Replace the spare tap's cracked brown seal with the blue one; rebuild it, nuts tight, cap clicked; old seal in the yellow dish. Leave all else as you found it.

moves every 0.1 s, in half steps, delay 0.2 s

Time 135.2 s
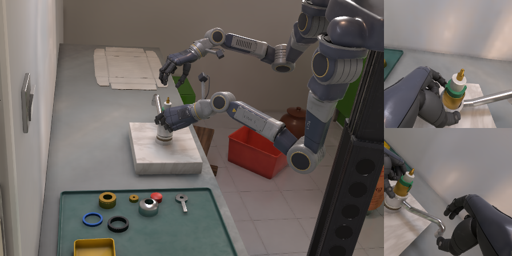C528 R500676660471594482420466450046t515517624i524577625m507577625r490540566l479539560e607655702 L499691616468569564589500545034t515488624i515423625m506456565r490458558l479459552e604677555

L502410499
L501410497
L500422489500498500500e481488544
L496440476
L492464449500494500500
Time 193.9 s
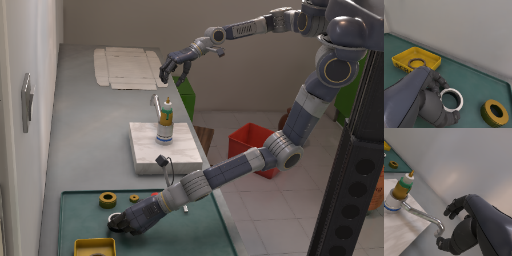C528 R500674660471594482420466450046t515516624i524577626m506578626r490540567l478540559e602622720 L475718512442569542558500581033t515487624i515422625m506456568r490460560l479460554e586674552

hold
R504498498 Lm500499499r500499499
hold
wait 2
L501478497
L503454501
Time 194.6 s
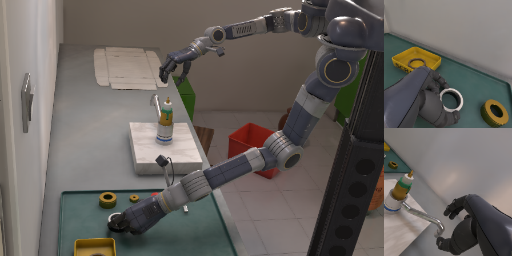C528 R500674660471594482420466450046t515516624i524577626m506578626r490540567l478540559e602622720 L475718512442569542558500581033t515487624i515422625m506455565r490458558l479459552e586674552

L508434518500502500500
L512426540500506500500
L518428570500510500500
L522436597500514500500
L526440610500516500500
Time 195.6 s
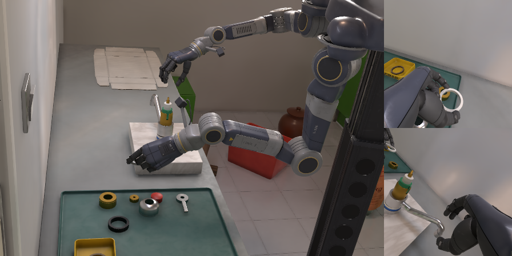C528 R500674660471594482420466450046t515516624i524577626m506578626r490540567l478540559e602622720 L483687549450570551571500570033t515487624i515422625m506455565r490458558l479459552e602677552

L527440612500518500500
L527440612502516499500
L527442614502516499500e478494537
L527448614500516500500e477492544
L527462614500516500500e482492540
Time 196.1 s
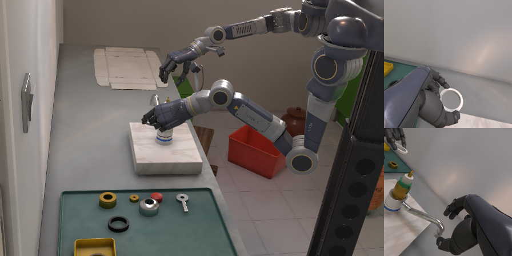C528 R500674660471594482420466450046t515516624i524577626m506578626r490540567l478540559e602622720 L490671581458569558581500559033t515487624i515422625m506455565r490458558l479459552e601677553

L529478612500516500500
L526496600500514500500
L522512584500512500500
L516534554502508499500
L508550525
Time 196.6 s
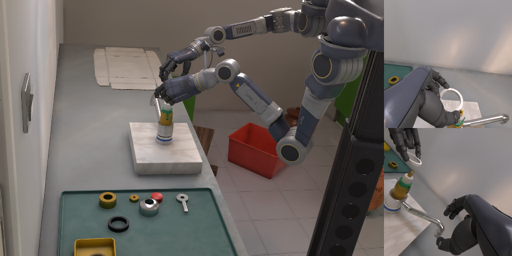C528 R500674661471594482420466450046t515516624i524577626m506578626r490540567l478540559e602622720 L497665611466570563588500547033t515487624i515422625m506455565r490458558l479459552e598675563

L504552505
L502544499
L501526497
hold
L504500498
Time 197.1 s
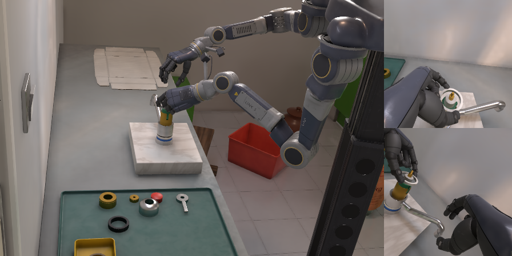C528 R500674660471594482420466450046t515516624i524577626m506578626r490540567l478540559e602622720 L499677617468570564589499545033t515487624i515422625m506455565r490458558l479459552e600676559

hold
L503500497
L500506496
L501512497
L503518497
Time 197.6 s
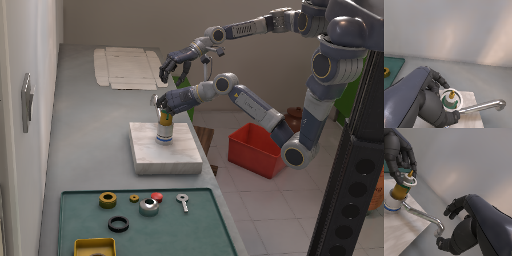C528 R500674661471594482420466450046t515516624i524577626m506578626r490540567l478540559e602622720 L499678617468569564589499545033t515487624i515422625m506455565r490458558l479459552e601676559

L503520497
L501522497
L502526499
L504536498
L503544497
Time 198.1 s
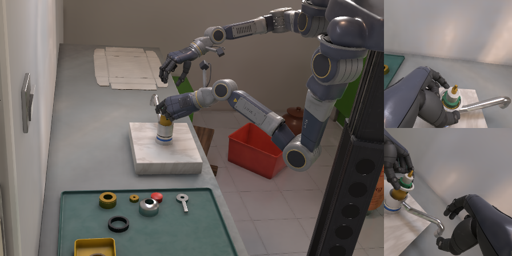C528 R500674661471594482420466450046t515516624i524577626m506578626r490540567l478540559e602622720 L499683616468569564589499545033t515487624i515422625m506455565r490458558l479459552e602676557

L501538497499502503500
L501526497t500494500i500506500
L501512497500500500500t500498500i500502500
L502504499t500501500i500499500
Lt500502500i500498500
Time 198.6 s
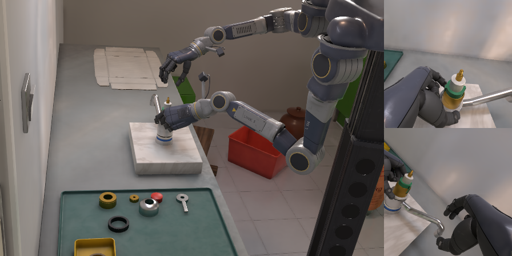C528 R500674660471594482420466450046t515516624i524577626m506578626r490540567l478540559e602622720 L499692616468569564590501544033t515487624i515422626m506455565r490458558l479459552e604677553

Lt500503500i500497500
Lt500504500i500496500
Lt500505500i500493500m500501504r500500503l500501503
Lm500501507r500500504l500501504
Lm500501507r500501503l500501502
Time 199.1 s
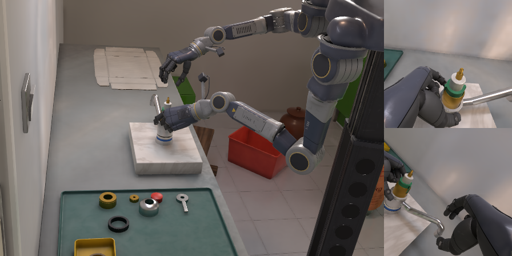C528 R500674661471594482420466450046t515516624i524577626m506578626r490540567l478540559e602622720 L499693617468570564590500545040t515491624i515417626m506455565r490458558l479459552e604677553

L503498497m500500505r500500502l500500502
L503496497r500500502l500500503
Lr500500503
Lm500500501
L501500497r500500502
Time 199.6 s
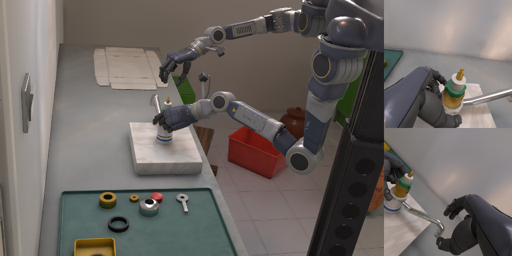C528 R500674661471594482420466450046t515516624i524577626m506578626r490540567l478540559e602622720 L499693616468570564589500545045t515494624i515413626m506456574r490459563l478460558e604677553

Ll501501501
L505492491t500498500i500502500r500501501
L511478480t500493500i500506500m500500498r500501499l501500499
L514468460500498500500t500498500i500501500m500499500r500501501l500500501
L516464439497498499500t500494500i500505500m500500499r500500499l500500499
L506472420493494494500t500501500i500499500m500500501r500500501l500500501
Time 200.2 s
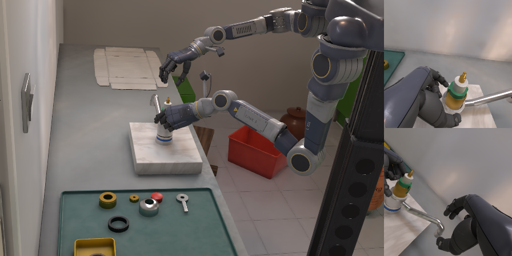C528 R500674661471594482420466450046t515516624i524577626m506578626r490540567l478540559e602622720 L500690614468570564589500545039t515490624i515417626m506456573r490460565l479461559e604677552

L489492405486490486500
L475510396480486482500i500497500
L468518390479484481500
L464524387477484481500
L464526387477484481500e463492541
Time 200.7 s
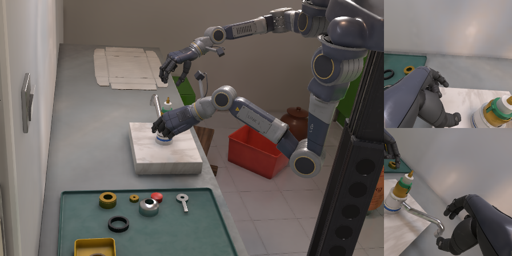C528 R500674660471594482420466450046t515516624i524577626m506578626r490540567l478540559e602622720 L498687589470580552585497553040t515491624i515416626m506456574r490460566l479461560e605677550

L465524384477482481500
L466524386477482481500
L464526385477484481500
L464526387477484481500
L464526387475482482500
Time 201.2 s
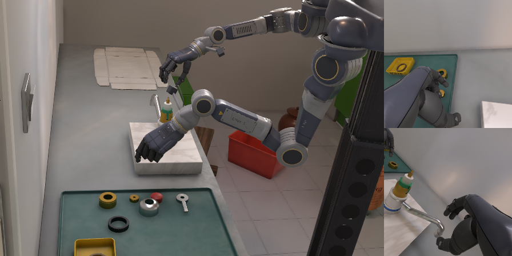C528 R500674660471594482420466450046t515516624i524577626m506578626r490540567l478540559e602622720 L488695558480593530575495566040t515491624i515415626m506456574r490460566l479461560e594675560

L464526387476482484500
L466526391478484483500
L471526397479486485500
L477520417482488488500
L485514441488490492500
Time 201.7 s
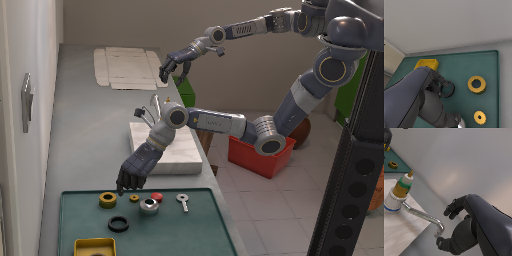C528 R500674660471594482420466450046t515516624i524577626m506578626r490540567l478540559e602622720 L479703527495599509563497578040t515491624i515415626m506456574r490460566l479461560e576669562

L491508467492494497500
L499504487496498500500
hold
hold
L500498500
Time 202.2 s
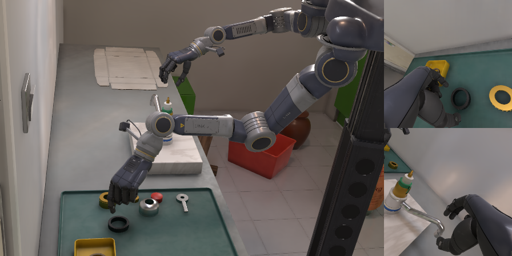C528 R500674660471594482420466450046t515516624i524577626m506578626r490540567l478540559e602622720 L476706515500600500558500581040t515491624i515415626m506456574r490460566l479461560e567665560

Lt500501500i500499500m500500501
Lt500505501i502494501m499499510
Lt500511501i505488501m499487534
Lt500517499i506483499m499457547
Lt501512499i506489499m501443536
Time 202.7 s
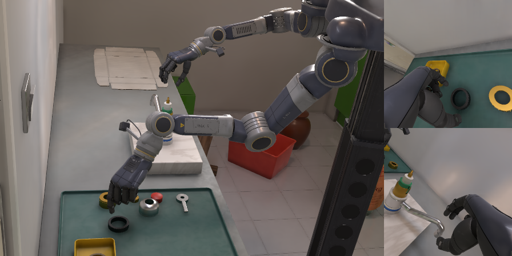C528 R500674660471594482420466450046t515516624i524577626m506578626r490540567l478540559e602622720 L476706515500600500558500581051t515497625i517408627m505455590r490460566l479461560e567665560

Lt500509498i504493498m501453514
Li502497499m501480502
Lm501492499
hold
L501504497t500491501i500504500m500503499
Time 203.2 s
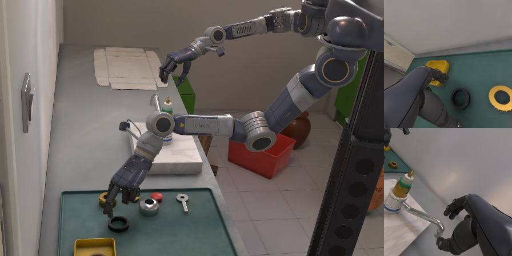C528 R500674660471594482420466450046t515516624i524577626m506578626r490540567l478540559e602622720 L476706515500600500558500581096t515511623i523396625m506396626r490460566l479461560e567665560

L499516492t500484502i500512501m500511500
L495532487t500486501m500512500
L494548485t500489500i501506499m500512500
L495554487t500490500i501507499m500512500
L499546492t500489499i500509499m500512500
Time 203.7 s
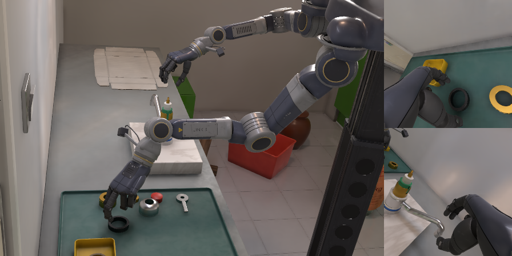C528 R500674660471594482420466450046t515516624i524577626m506578626r490540567l478540559e602622720 L475711514500600500558500581074t515496625i523408626m506406625r490460566l479461560e566665559

L500530496t500489500i500510500m500512500
L502514499t500497500i500511500m500505500
Lt500504500i500505500m500499500
Lt500496500i499500500m500502500
Lt501485498i499502499m500506498r500500498l500500498
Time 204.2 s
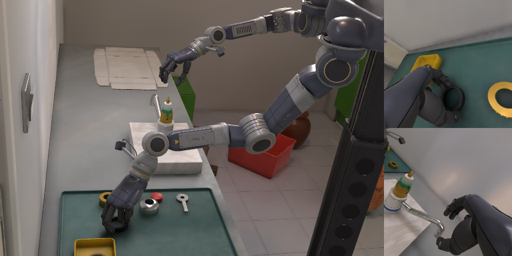C528 R500674660471594482420466450046t515516624i524577626m506578626r490540567l478540559e602622720 L474720512500600500558500581052t515487625i524420626m506420625r490460566l479461560e566665556

Lt501478496i499506499m500510497r500500497
Li500509499m500510498l501500497
Lt501480496i499511499m500512498r500500497
Li499511499r500500497l501499497
Lr500500497
Lr500500497l500500498
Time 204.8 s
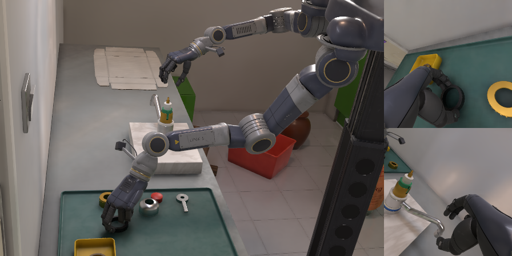C528 R500674660471594482420466450046t515516624i524577626m506578626r490540567l478540559e602622720 L474720512500600500558500581049t515484624i524420625m506421625r491460563l479461557e566665556

Lr499500497l500500498
hold
L502494499r500499498l500499498
L502478499
L503456501
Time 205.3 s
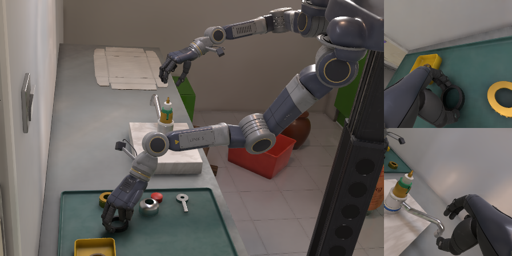C528 R500674660471594482420466450046t515516624i524577626m506578626r490540567l478540559e602622720 L474720512500600500558500581049t515484624i524420625m506421625r490460558l479460553e566665556

L504434509r499499499l500499499e492492518
L507422523
L515424552500498500500
L522436580499494498500r500498499
L525442598499494498500
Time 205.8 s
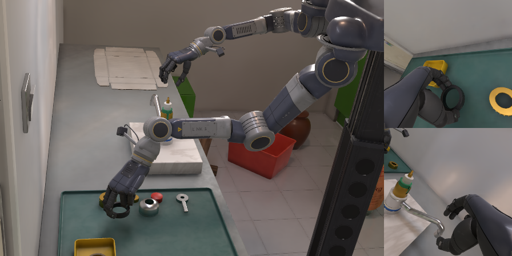C528 R500674660471594482420466450046t515516624i524577626m506578626r490540567l478540559e602622720 L475707515499600500558500581049t515484624i524420625m506421625r490459556l478458551e566664560

L526442606500494500500
L528442610502494499500
L528442610502494499500
L528444610499494498500
L527444608499492498500
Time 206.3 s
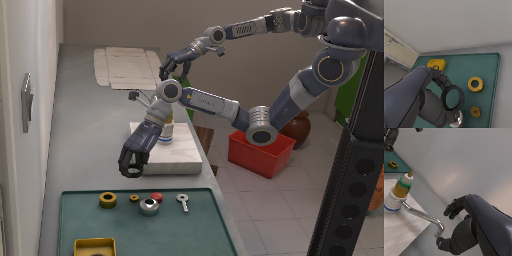C528 R500674661471594482420466450046t515516624i524577626m506578626r490540567l478540559e602622720 L481691541500600500554500584049t515484624i524420625m506421625r490457556l478458551e571664570

L527442608500492500500e498470553
L527442608502494499500e499464555
L529442607502494499500
L529444607500494500500
L527448608500494500500
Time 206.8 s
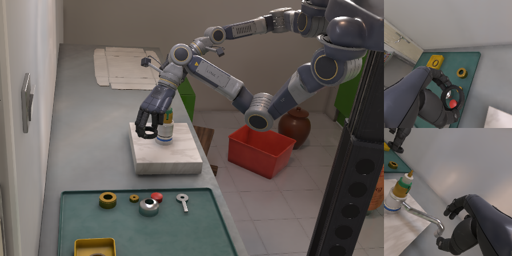C528 R500674661471594482420466450046t515516624i524577626m506578626r490540567l478540559e602622720 L488675571500600500549500587049t515484624i524420625m506421625r490457556l478458551e572658582

L526456606499494498500e503444559
L526470606502494499500e510442561
L528488605502496499500e510448550
L526502589500496500500
L519516568500496500500
